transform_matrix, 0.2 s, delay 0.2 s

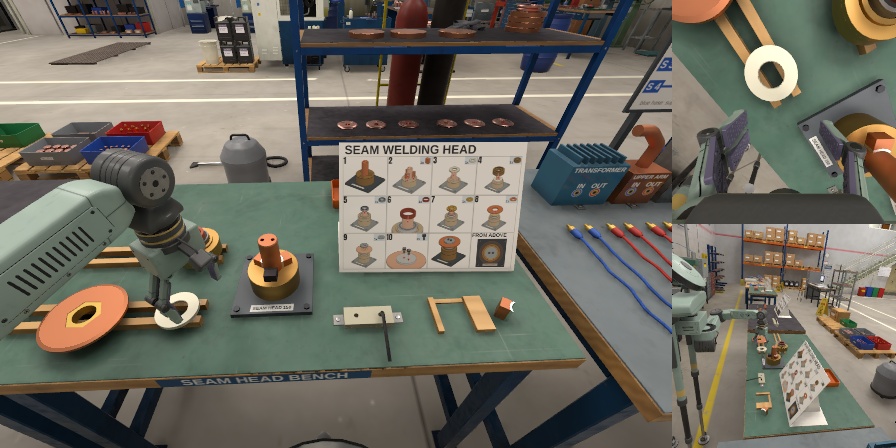R 584 238 96, 1 1 -100, 84 -54 0, 89. Base. Head -4 40. Camera 241 -5 537, 76 -5 -64, -6 -100 0
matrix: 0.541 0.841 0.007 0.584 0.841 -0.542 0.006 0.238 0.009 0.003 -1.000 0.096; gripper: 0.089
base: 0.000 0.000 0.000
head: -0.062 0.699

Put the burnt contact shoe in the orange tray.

matrix: 0.953 0.303 -0.003 0.592 0.303 -0.953 0.003 0.154 -0.002 -0.004 -1.000 0.117; gripper: 0.041
head: -0.064 0.699
